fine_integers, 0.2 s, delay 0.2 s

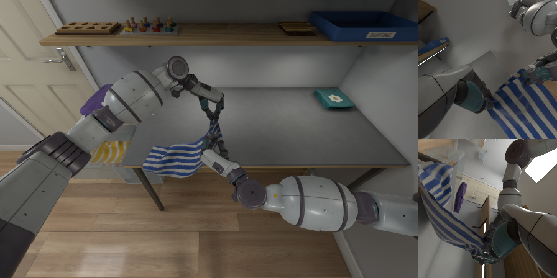R 591 -21 1005, 99 -5 -9, 7 95 32, 0, tips 18 40 153, 29 54 152, 6 57 152. L 724 -23 1007, -1 -13 -99, -4 99 -13, 0, tips 23 -48 155, 31 -67 156, 4 -58 153. Base. Head 0 49. Camera 164 0 1492, 66 0 -75, 0 -100 0
59100,-2123,100468,3089,16375,2095,0,1793,4014,15250,2931,5427,15193,578,5671,15239,72398,-2341,100689,572,-31234,2109,0,2255,-4850,15459,3116,-6717,15629,400,-5808,15284,0,0,0,-7,8496

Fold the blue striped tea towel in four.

59657,-4903,100152,3582,16271,2631,0,2526,7619,13777,2837,3593,14184,650,4900,14730,72914,-5040,100391,422,-31254,1791,0,2635,-9151,13397,2754,-3540,14195,662,-4949,14709,2,1,2,-2,8479
